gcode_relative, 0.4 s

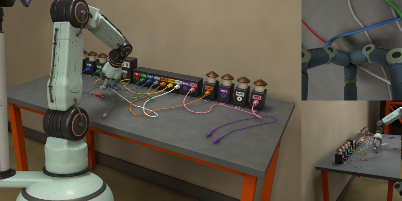R 449 -82 46, 33 34 -88, -62 -63 -47, 1, tips 0 -10 130, 7 1 133, -9 3 132. Base. Camera -1051 -278 582, 93 -1 -37, -1 -100 2

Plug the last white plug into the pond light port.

G91 G1 X-18.0 Y-6.6 Z1.8 A0.0 B0.0 C0.3 S4.2
M100 (thumb) 0.0 9.3 -6.4
M100 (index) -10.7 -6.1 -12.4
M100 (middle) 12.0 -7.1 -12.1
